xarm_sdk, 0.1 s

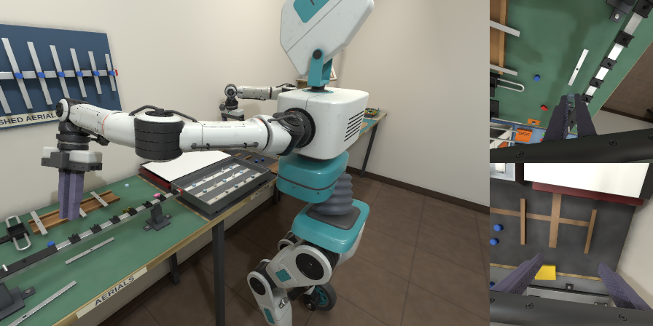R 586 -176 888, 0 -11 -99, 100 -1 0, 110. L 404 663 928, -17 33 -93, -87 -49 -1, 14. Base. Camera -232 754 1306, 56 -71 -42, -78 -63 3
right.set_servo_cartesian([586.2, -176.5, 887.7, -179.8, 6.1, 89.3])
right.set_gripper_position(731)
left.set_servo_cartesian([404.1, 663.0, 928.1, -179.2, 22.0, -60.7])
left.set_gripper_position(95)
base.move(0.0, 0.0, 0.0)

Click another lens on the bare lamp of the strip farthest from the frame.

right.set_servo_cartesian([586.2, -176.3, 887.7, -179.9, 6.1, 89.3])
left.set_servo_cartesian([393.6, 611.8, 936.1, -180.0, 21.7, -60.7])
left.set_gripper_position(1)
